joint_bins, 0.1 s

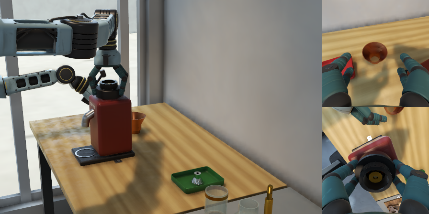R joints 84 8 -86 64 -97 91 -90, 541 -12 225, 0 0 -100, 83 -56 0, 68, tips 19 -42 130, 19 43 131, -19 42 131, -19 -42 131. L joints 19 8 -13 80 30 -44 68, 646 131 104, 73 -37 -57, -44 -90 0, 102, tips 18 59 131, 19 -59 131, -19 -59 131, -19 59 131. Torso joints 706. Base. Camera -90 -1253 642, 53 79 -33, 83 -56 1

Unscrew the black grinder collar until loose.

129 128 127 128 129 128 87 121 128 128 128 128 128 128 128 128 128 128 128 128 128 128 128 128 128 128 128 234 128 128 128 128 128 128 128 128 128 128 128 128 128 128 128 128
